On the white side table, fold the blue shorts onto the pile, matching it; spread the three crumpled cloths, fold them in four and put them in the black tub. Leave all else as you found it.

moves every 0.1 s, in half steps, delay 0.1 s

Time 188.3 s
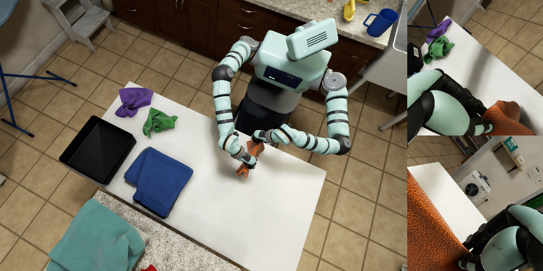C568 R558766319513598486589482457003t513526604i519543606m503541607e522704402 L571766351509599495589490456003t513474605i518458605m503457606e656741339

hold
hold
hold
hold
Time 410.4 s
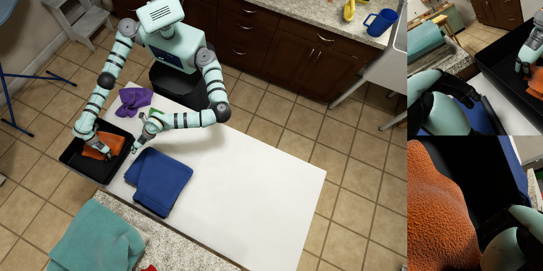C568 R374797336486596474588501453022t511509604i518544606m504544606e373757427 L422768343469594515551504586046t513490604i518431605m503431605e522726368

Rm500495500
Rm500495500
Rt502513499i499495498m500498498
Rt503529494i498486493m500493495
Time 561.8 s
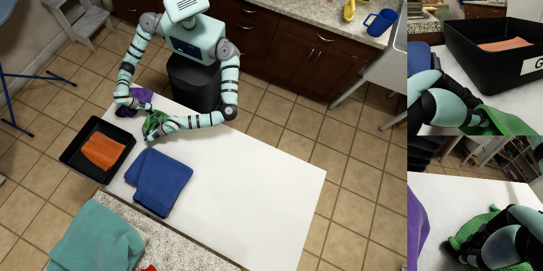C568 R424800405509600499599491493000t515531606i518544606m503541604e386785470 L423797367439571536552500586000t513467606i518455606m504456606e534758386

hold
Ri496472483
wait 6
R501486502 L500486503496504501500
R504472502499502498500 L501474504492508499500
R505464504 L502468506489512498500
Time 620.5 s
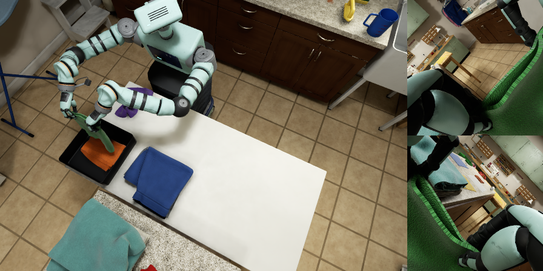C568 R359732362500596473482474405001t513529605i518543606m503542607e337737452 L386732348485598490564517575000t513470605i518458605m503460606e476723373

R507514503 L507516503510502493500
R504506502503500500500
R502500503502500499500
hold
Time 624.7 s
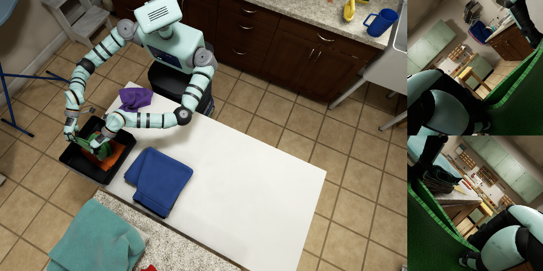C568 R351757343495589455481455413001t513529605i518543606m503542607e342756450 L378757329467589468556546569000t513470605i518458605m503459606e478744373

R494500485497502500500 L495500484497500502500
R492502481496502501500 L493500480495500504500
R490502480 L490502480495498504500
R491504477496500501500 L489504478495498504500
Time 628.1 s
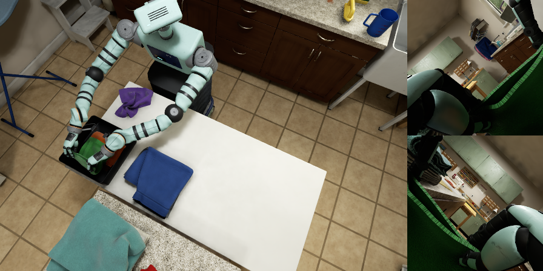C568 R343773330486582444473443423001t513529605i518543606m503542607e351766445 L369774314457582461556558560000t513470605i518458606m503459606e468749378

R512506531500506500500 L512508526e521510492
R515506531500504500500 L514506529500504500500e523514491
R515506531500504500500 L516504528500506500500
R514506529500504500500 L514506527
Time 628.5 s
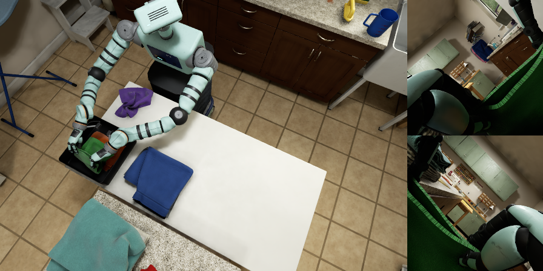C568 R346776336484582445470442424001t513529605i518543606m503542607e351772450 L371776320456582463558557558000t513470605i518458606m503459606e474752376

R514506527502504499500 L513508525501504502500
R513510525 L512508523502504499500
R512508523503502500500 L512508521
R511508522 L510508520502502499500
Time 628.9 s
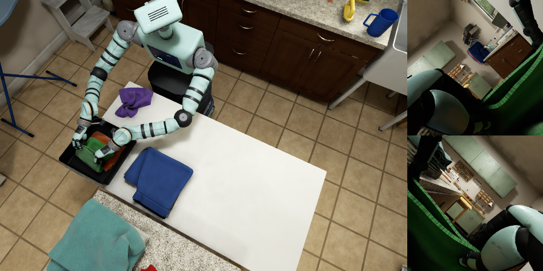C568 R348778342483582446469443424001t513529605i518543606m503542607e351777454 L374778325456582465560557557000t513470605i518458606m503459606e479756375

R511508519503500498500e497504510 L508508519503502498500
R510508517503500498500 L509508516
R508506514 L509504513
R504502509 L506502508
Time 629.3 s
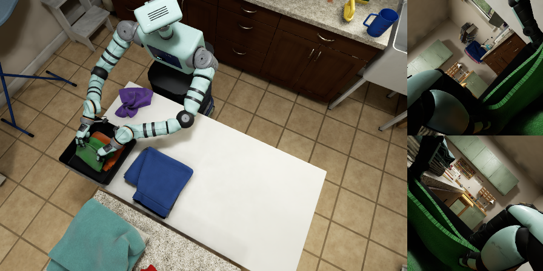C568 R350780345484583447468445423001t513529605i518543606m503542607e351778456 L375781328456583466561555557000t513470605i518458606m503459606e481757375

hold
R501496502
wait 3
L501496502
L500496500
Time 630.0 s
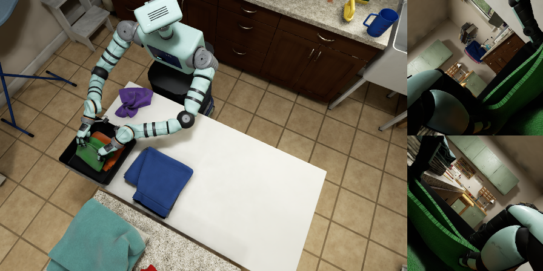C568 R350781345484584448468445423001t513529605i518543606m503542607e351779456 L375781328456583466561555557000t513470605i518458606m503459606e481758375

hold
hold
hold
R505500506503500500500 L505500506503502498500
R507504513506500498500 L507504513504502495500
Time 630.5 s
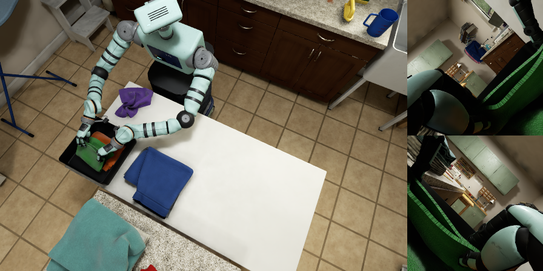C568 R351781346484584448468446422001t513529605i518543606m503542607e351779456 L375781328457584467561554558000t513470605i518458606m503459606e481757375

R509508516506500498500 L509508516504500495500
R510508517506500498500 L510510517504500495500
R509510516508498497500 L508510519506502495500
R508510514509498496500 L509510516508502494500
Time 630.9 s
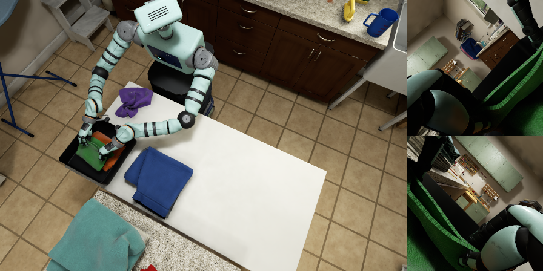C568 R352783349485586452467450420001t513529605i518543606m503542607e350780458 L376784331460586470563550559000t513470605i518458606m503459606e482758374

R507510513509500496500 L507508513507502493500
R507508513508500497500 L505508511505502494500
R505506511506498498500 L505506511504500495500
R503504508506498498500 L506504508504500495500
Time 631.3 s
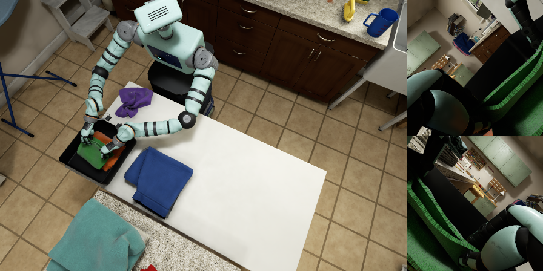C568 R353786351488590457467456417001t513529605i518543606m503542607e350780459 L378786334464589474566544560000t513470605i518458606m503459606e483757374

R502500503503500498500 L504502505
R501498502
hold
hold
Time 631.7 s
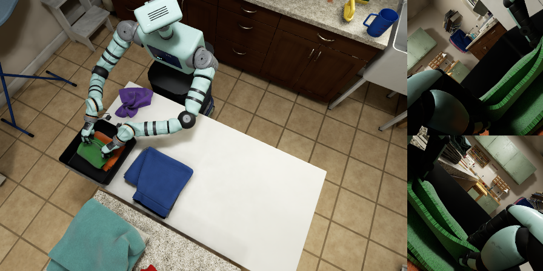C568 R353787352489590459466458416001t513529605i518543606m503542607e350780459 L378787334465590475567542561000t513470605i518458606m503460606e482757374

hold
R504496505503500500500t505537479i497476486m502486491 L504496505503500498500t504465480i496524486m502511493
R505496506506500498500t502519492i499493496m501500497 L506496505505500496500t501483492i499507496m501498497
R506496508509500496500t500495499i500513500m500514499 L507494507505500494500t500506499i500485501m500483500
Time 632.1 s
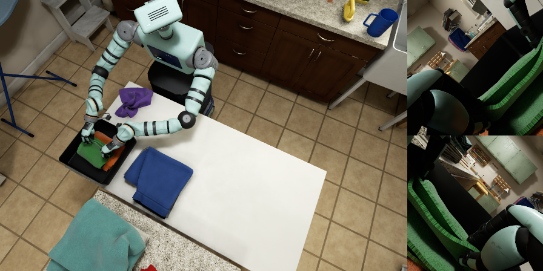C568 R354787352490591461466460415002t513529605i518544606m503543607e350780458 L378787335467591477568540562000t513470605i518457606m502459606e482757374

R504496509511500495500t500486500i500519500m501518500 L507494507507500493500t499515500i500480501m500479500
R505494511512500496500t500483500i499521499m501516499 L509496509509502491500t499519500i499478499m501480500
R505496511512500496500i499514499m500513499 L509496509507502490500t499515500i499486498
R507496510512498496500t500494500i500505499m500506499 L507496510507500490500t500506500i499495499m501495500
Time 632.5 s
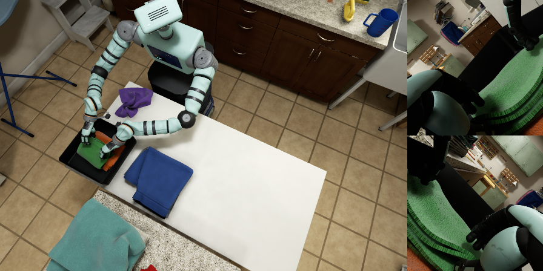C568 R355787354493595469465468412034t513516604i517564605m504561605e350778457 L380787336473595482571532563036t512485604i518436605m503437605e482754373

R507496510512498496500t500499500 L507496510510500490500m500499500e490480497
R504496509511500495500 L507496510509500491500t500499500i500502500m500501500
R504496509509500496500 L509496509507500493500t500499500
R506494508508500497500 L507496507507500493500i500501500
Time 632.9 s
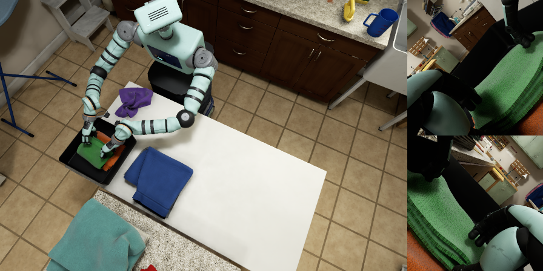C568 R356787356496597477465477409037t513514604i518564605m504564605e350777456 L381787338479597488572523565037t513486604i518436605m504436605e481751372

R505494506508500497500 L505496506505500494500
R504496505 L504496505
L502496503502500499500
hold
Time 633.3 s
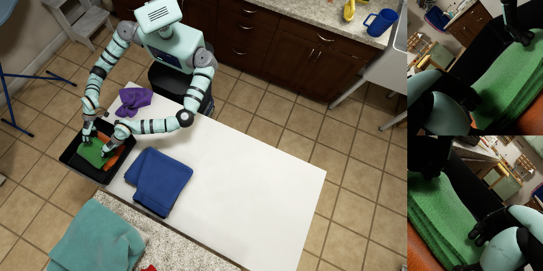C568 R356787357498598480464481409037t513515604i518564605m504564605e350776455 L382787339482598491573519566036t513485604i517436605m504436605e480750372

hold
hold
R504470505502494499500e491480494 L505480504500502500500
R504444509503488500500 L506464505500504500500
R507434513503486500500 L507456507500506500500
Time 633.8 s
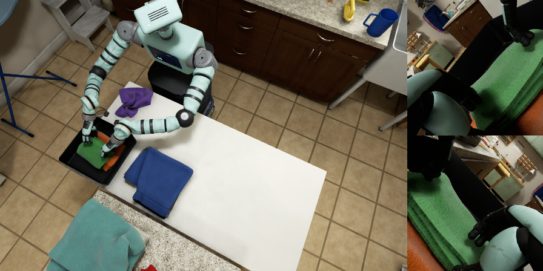C568 R356783358499598481467481407037t513515604i518564605m504564605e348773454 L382785339482598492574519565036t513485604i517436605m504436605e481748372

R509438516502484499500 L507454507502506499500
R510456517500480500500 L509456506502506499500
R510478520500476500500 L509462509502506499500
R509488523500474500500 L509470509500510497500
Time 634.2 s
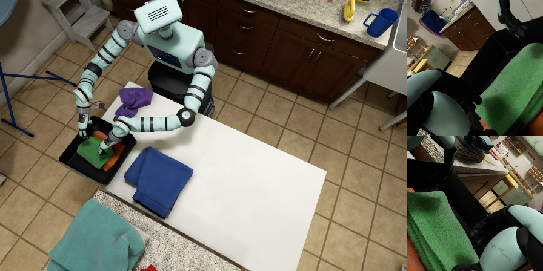C568 R358773361502598481483482403037t513515604i518564605m504564605e344769455 L384775340483598493577518561036t513485604i517436605m504436605e483743371

R509492526500472500500 L510476510499514498500
R509492530500468500500 L511482512499518498500
R509492533500466503500 L514484512500520497500
R510492535498466501500 L512482513500520497500
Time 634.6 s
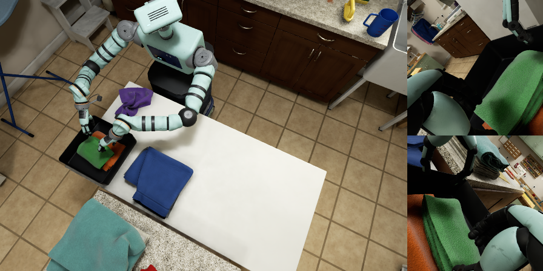C568 R360772367505598482503482402037t513515604i518564605m504564605e341769460 L385772342484598495584517552036t513485604i517436605m504436605e485742370

R510494537500466500500 L512482513499520498500
R508494541501466502500 L513484515499520498500
R506494543500466500500 L515486517500522497500
R506496545500466500500 L513488518500522497500
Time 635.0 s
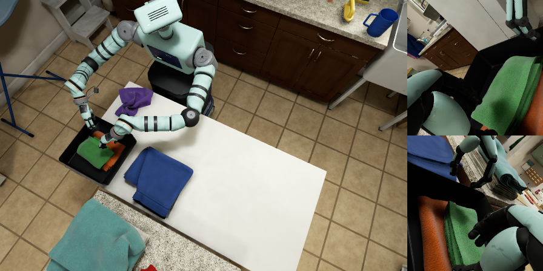C568 R362771375508598483528481406037t513515604i518564605m504564605e338769467 L388769345485599497591515539036t513485604i517436605m504436605e488741369

R507494547501464502500 L513488518499520496500
R505494551501464502500e492502520 L516488518499520496500
R505496551500466500500 L516488518499520498500
R505496551500466500500 L514490519499520498500
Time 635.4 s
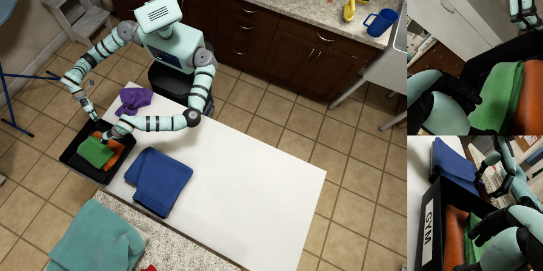C568 R362770385511598485552481417037t513515604i518564605m504564605e335769473 L391767348487599498596513523036t513485604i517436605m504436605e490741369

R504496554501466502500 L514492519500520497500
R503496555501468502500 L514494519500520497500
R501496553501470502500 L514494519500518497500
R503498552501472502500 L516494518500518497500
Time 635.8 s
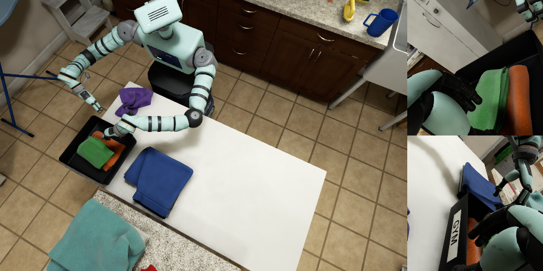C568 R363770398514598488573482434037t513515604i518564605m504564605e333768479 L393766353489599500599511507036t513485604i517436605m504436605e491741368

R503498552500472500500 L514494519499518498500
R502498550502474499500 L514494519499516498500
R502498548503476500500e496498518 L513496518500514497500
R503498542501478502500 L512496516500512497500
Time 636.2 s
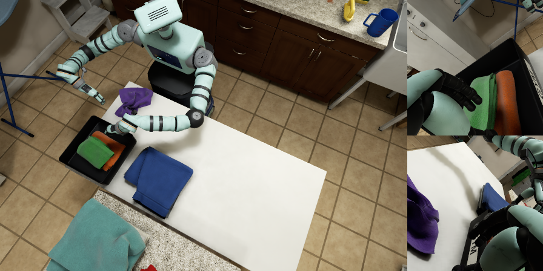C568 R363770409516598491585482450037t513515604i518564605m504564605e331767486 L396765357490600501599510495036t513485604i517436605m504436605e493741368

R503498538501482502500 L511496515500510500500
R502496523 L507496510500506500500
hold
R501498502500498500500
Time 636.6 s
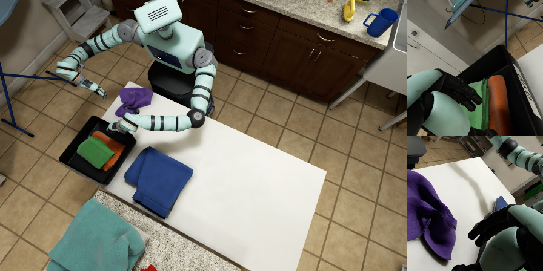C568 R363770414516598492588482457037t513515604i518564605m504564605e330766488 L397765359491600501599509490036t513485604i517436605m504436605e493742368

hold
hold
B499499500
B492495500
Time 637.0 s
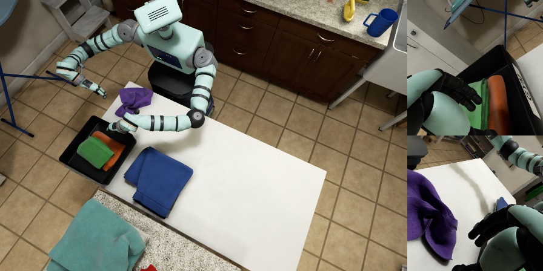C568 R363770414516598492589482458037t513515604i518564605m504564605e330766489 L397765359491600501599509490036t513485604i517436605m504436605e493742368

B480488500
B467480500
B459474501
R499494513 B457473501
